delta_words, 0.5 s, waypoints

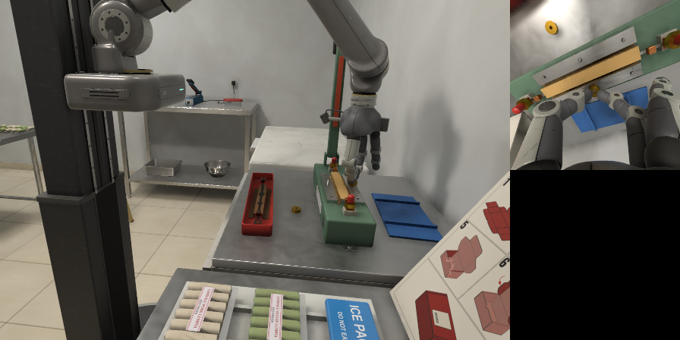R 265 262 777, 0 100 0, 55 0 84, 7, tips 0 -17 174, 30 106 171, 0 14 176, -30 109 169. Base. Camera 366, 1 32 95, 100 -3 0

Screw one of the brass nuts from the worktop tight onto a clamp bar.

R down 5 near 1 cw 35 close 4t500501500i500502499m500497499r500492505 B500500500
